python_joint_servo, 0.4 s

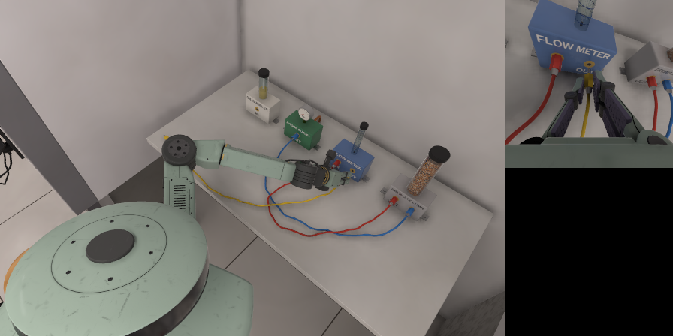R joints -34 104 94 116 125 47 -89, 783 -297 61, 62 -48 -62, -36 -87 33, 15. Torso joints 611. Base. Camera 40 -238 1026, 56 21 -80, 35 -94 0
arm.servo_j([-0.595, 1.818, 1.637, 2.017, 2.176, 0.828, -1.548])
arm.gripper.move(0.015)
torso.move(0.611)
base.move(0.000, 0.000, 0.000)

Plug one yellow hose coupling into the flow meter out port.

arm.servo_j([-0.548, 1.810, 1.646, 1.965, 2.193, 0.860, -1.568])
arm.gripper.move(0.000)
